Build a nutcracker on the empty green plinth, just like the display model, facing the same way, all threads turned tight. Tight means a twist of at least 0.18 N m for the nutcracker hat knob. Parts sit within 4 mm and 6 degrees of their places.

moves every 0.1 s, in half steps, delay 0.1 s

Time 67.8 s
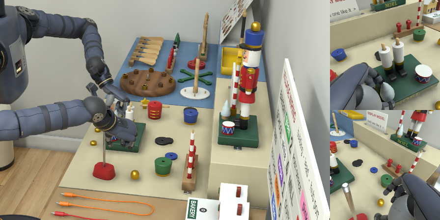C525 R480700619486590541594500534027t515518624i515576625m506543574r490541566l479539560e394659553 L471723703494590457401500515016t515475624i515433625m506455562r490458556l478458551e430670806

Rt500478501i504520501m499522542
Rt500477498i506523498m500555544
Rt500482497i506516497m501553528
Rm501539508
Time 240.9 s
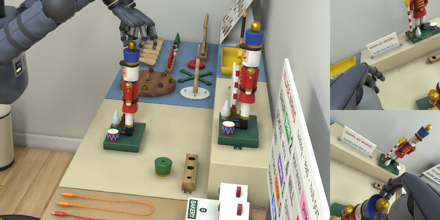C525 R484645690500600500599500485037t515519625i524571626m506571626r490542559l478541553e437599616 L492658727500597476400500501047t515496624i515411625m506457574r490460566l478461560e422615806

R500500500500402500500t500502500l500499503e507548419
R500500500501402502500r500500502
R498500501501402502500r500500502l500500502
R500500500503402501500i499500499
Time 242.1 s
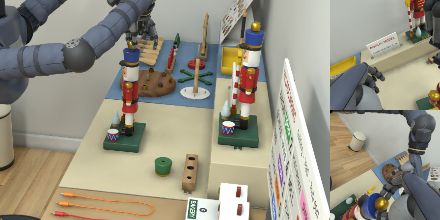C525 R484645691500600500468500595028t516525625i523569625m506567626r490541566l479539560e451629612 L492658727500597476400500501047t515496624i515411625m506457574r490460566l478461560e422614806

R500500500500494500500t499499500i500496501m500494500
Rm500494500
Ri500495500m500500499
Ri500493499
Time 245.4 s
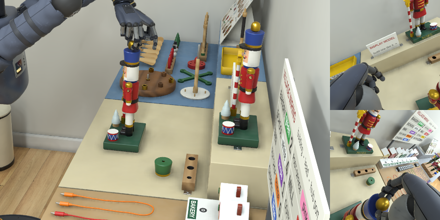C525 R484645690500600500562500421026t515524625i524564626m506564625r490543556l478542551e437596636 L492658727500597476400500501047t515496624i515411625m506457574r490460566l478461560e422614806

R500500500500410500500t500495500i500508500m500508500r500498504l501498502
R500500500500402500500t500498500r500499503l501497503
R500500500501402502500r500498507l500498505
R500500500503402501500r500500504
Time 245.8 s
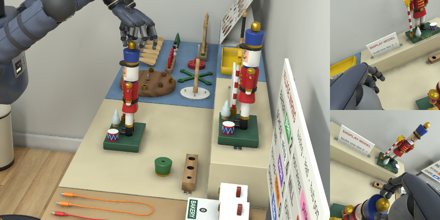C525 R484645690499600499598501481037t515520625i524572626m506572625r490542560l479539554e437598617 L491658727500597476400500501047t515496624i515411625m506457574r490460566l478461560e422615806

R500500500502402499500t500501500r500500504l500500503
R500500500502402499500r500500502
R500500500503402501500r500500502l501500502e515562442
R500502500501402502500
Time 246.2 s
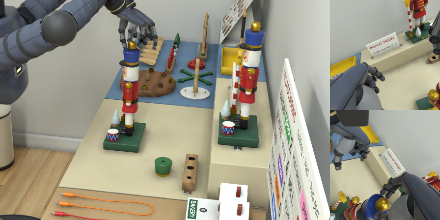C525 R484645691500600499584501554036t515521625i524572626m506572625r490541564l478539557e440611601 L492657727500597476400500501047t515496624i515411625m506457574r490460566l478461560e422614806

R501500502501400502500r500499502l500500502
R501500502503400501500r500499501
R500502500503402501500r500499501l500500501
R500502500500402500500e531542543
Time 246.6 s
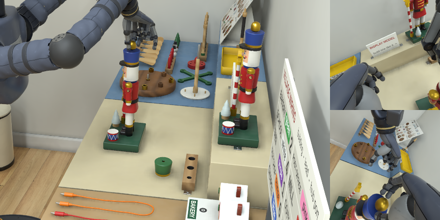C525 R484645691499600500525500597036t515521625i524572626m506572625r490540566l478539559e446625601 L492658727500597476400500501047t515496624i515411625m506457574r490460566l478461560e422614806

R498500501500402500500t500504500i500496500m500497500
R496500502500424500500t500506500i500494500m500495500
R498500501500452500500t500506500i500494500m500495500
R500500500500476500500t500506500i500494500m500495500
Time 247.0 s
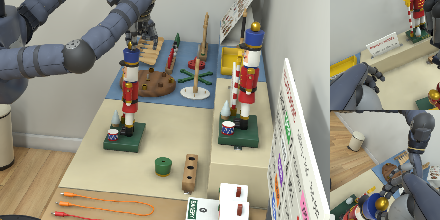C525 R484645691500600500469500595027t515526625i524567626m506568625r490540566l478539559e451629613 L492658727500597476400500501047t515496624i515411625m506457574r490460566l478461560e422614806

R499500498500492500500t500500499i500494500m500495500
Ri500498500m500495500
Rm500495500
Ri499500499m500494500
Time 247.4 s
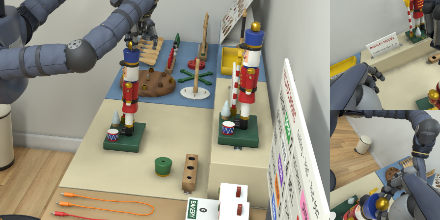C525 R484645691500600500465500594024t515525624i524564626m506563626r490540566l478539559e452630614 L492658727500597476400500501047t515496624i515411625m506457574r490460566l478461560e422614806

R500500500500502500500t500505500i499495499m500499499
R500500500500518500500t501510498i499493498m500498498r500500498l501500498
R500500500500540500500t501514497i499493498m500497497r500500497e487490464
R499500498500566500500t502509498i499495499m500497499l501500497
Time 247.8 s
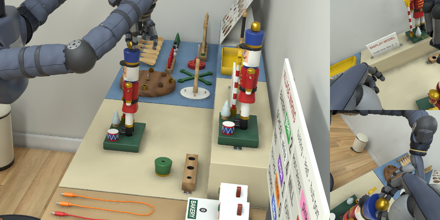C525 R484645691500600500480500598021t514526624i524562625m506562625r490540564l479539558e450629610 L492658727499597476400500501047t515496624i515411625m506457574r490460566l478461560e422615806

R501500497500586500500m500497499r500500497
R502500499500596500500t502509498r500500497l501500497e468458450
R500500500500598500500t502510498i499494498m500496498r500500497
R500500500500598500500t502511498i499493498m500495498r500500497l500500498
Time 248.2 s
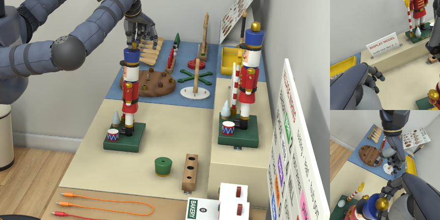C525 R484645691499600500547501588021t514526624i524562626m506562625r490540561l480539555e444620599 L492658727500597476400500501047t515496624i515411625m506457574r490460566l478461560e422614806

R502500499500598500500r500500497l500500498e471430508
R502500499500600500500t503512497
R500500500500600500500t502508498i499495499m500497499r500501498l500501498
R500500500499598498500t503509498i499494498
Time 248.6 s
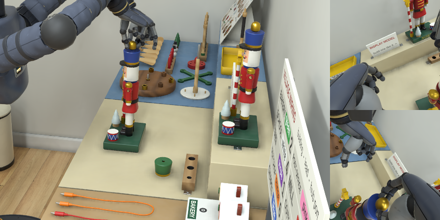C525 R484645690499600500595501532021t514526624i524562626m507562625r491540558l479539553e439606605 L491658727500597476400500501047t515496624i515411625m506457574r490460566l478461560e422614806

R500500500497598499500t502511498m499496499e488444581
R500500500498600501500t503512497i499493498m499496498r499501499l500501499
R500500500500600500500e495466596
R500500500500600500500i498493498r499501499l500501499
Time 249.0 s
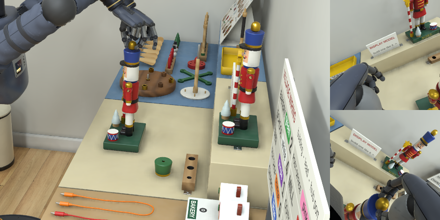C525 R485645690500600500591500459021t515526624i525562626m506562625r490541557l478541551e437596623 L492658727500597476400500501047t515496624i515411625m506457574r490460566l478461560e422614806

R498500501499598503500r500502499e495490597
R496500502499582503500
R496500502498562501500t502510498i499493498m500497499l500501500e517526551
R498500501500536500500t502508498i499494498m500498499
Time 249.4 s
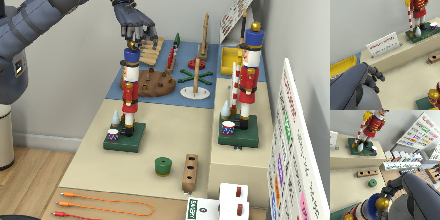C525 R484645690500600500550500414021t515526624i524562626m506562625r490543556l478541551e438597639 L492658727500597476400500501047t515496624i515411625m506457574r490460566l478461560e422615806

R499500498501514502500
hold
Rm500498500
hold
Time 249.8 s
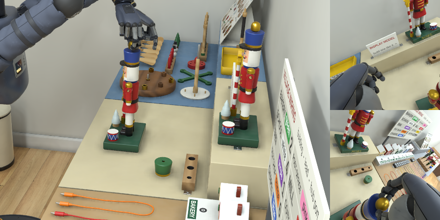C525 R484645690499600500545500411021t515526624i524562626m506562625r490543556l478542551e439598640 L492658727500597476400500501047t515496624i515411625m506457574r490460566l478461560e422614806

hold
R500500500500498500500t501505499i499497499m500499499
R500500500500492500500t500501500i500499500m500500499
R502500499500470500500t500499500i500501500m500501500
R502498499502444499500t500497500i500502500m500503500e488480455
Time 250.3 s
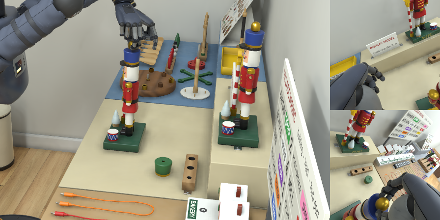C525 R484645690499600500550500413023t515525624i524563626m506563625r490543556l478542551e439598638 L492658727500597476400500501047t515496624i515411625m506457574r490460566l478461560e422614806

R502498499502422499500t500496500i500504500m500504500e483478433
R499498498500408500500t500494500i500509500m500508500r500499501l500499501
R500500500500404500500r500499502
R501500502502402499500t500499500r500498506l500499504
